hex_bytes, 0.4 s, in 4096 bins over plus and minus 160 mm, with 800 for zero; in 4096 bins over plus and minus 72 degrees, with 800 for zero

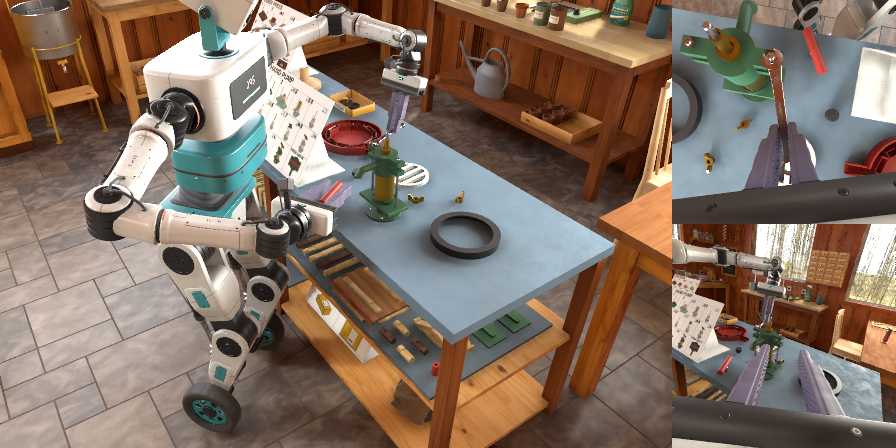R -7 698 1088, 46 14 88, 89 -1 -46, 40. L 167 816 1614, -19 96 -19, -79 -3 62, 12. Base. Camera 1037, -1 59 81, 100 1 0

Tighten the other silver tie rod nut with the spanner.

800800800800800800B0380679E8047D8802864FFF800800800
